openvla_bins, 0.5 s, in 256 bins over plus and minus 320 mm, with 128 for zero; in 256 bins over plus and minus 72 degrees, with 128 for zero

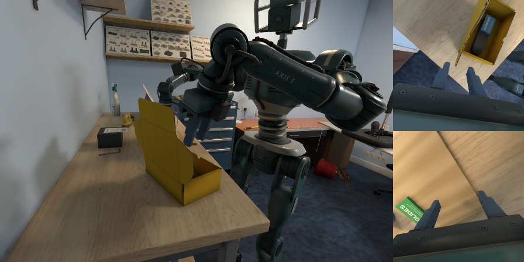R -164 -13 1017, -5 96 29, -6 28 -96, 78. L -3 15 447, -27 78 56, 66 -27 70, 36. Base. Camera 1267, 5 -95 -29

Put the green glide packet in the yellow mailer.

114 118 179 130 95 118 182 128 128 128 128 128 128 83 128 128 128
